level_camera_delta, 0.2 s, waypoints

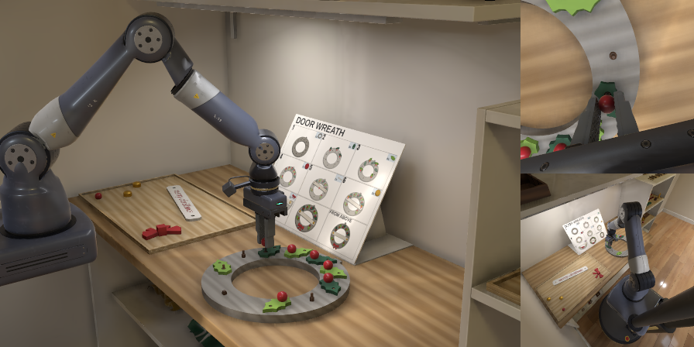R -3 603 1386, 0 100 0, -57 0 82, 20. Base. Camera 1460, -1 30 95, 100 3 0

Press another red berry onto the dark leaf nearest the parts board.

R499505500500500500490 B500500500
